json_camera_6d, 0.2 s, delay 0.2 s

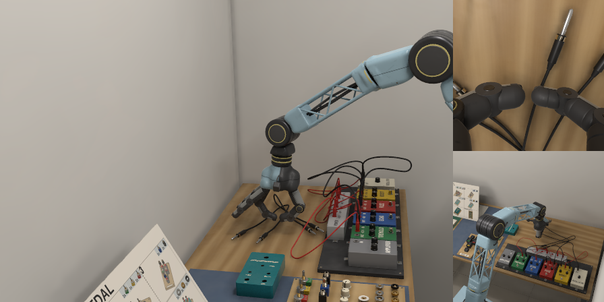R 155 206 1734, -3 96 29, -96 -10 24, 6, tips 0 -16 158, 30 125 157, 0 13 160, -30 125 157. Base. Camera 722, -5 -96 -27
{"arm": {"position": [0.155, 0.206, 1.734], "rotation": [-0.263, 0.273, -0.925, -0.964, -0.103, 0.244], "gripper": 0.006, "thumb": [0.000, -0.016, 0.158], "index": [0.030, 0.125, 0.157], "middle": [0.000, 0.013, 0.160], "ring": [-0.030, 0.125, 0.157]}, "base": [0.000, 0.000, 0.000]}

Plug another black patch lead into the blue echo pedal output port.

{"arm": {"position": [0.131, 0.221, 1.727], "rotation": [-0.527, 0.255, -0.811, -0.849, -0.197, 0.490], "gripper": 0.006, "thumb": [0.000, -0.016, 0.158], "index": [0.030, 0.125, 0.157], "middle": [0.000, 0.014, 0.160], "ring": [-0.030, 0.125, 0.157]}, "base": [0.000, 0.000, 0.000]}
